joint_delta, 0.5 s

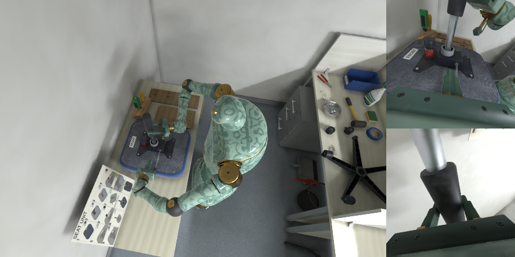R joints 62 39 -100 117 -33 -89 136, 502 -88 338, 92 26 28, -28 96 1, 48. L joints 72 31 -104 60 -32 68 -133, 500 75 168, -14 -92 -38, -99 15 -1, 0. Torso joints 394. Base. Camera 263 524 1517, -3 -47 -88, -100 -2 4

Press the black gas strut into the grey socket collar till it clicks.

R502506506521517504480490 L501503500506500497502500 B500500500
